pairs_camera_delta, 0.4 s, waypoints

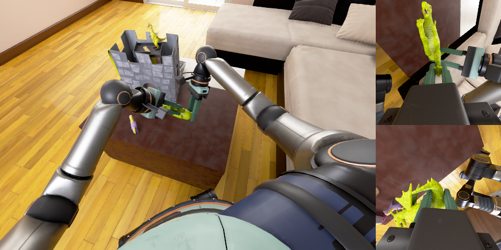R 13 -36 635, -20 80 56, 43 59 -69, 24. L -35 -53 551, 56 7 82, 34 -93 -15, 12. Camera 1109, 0 -58 -82

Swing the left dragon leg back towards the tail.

R: position x=+0 y=+0 z=+0 rotation rx=+0.0 ry=+0.0 rz=+0.1 grip=-24 | L: position x=+18 y=+7 z=-1 rotation rx=+5.6 ry=-15.5 rz=-2.7 grip=-9
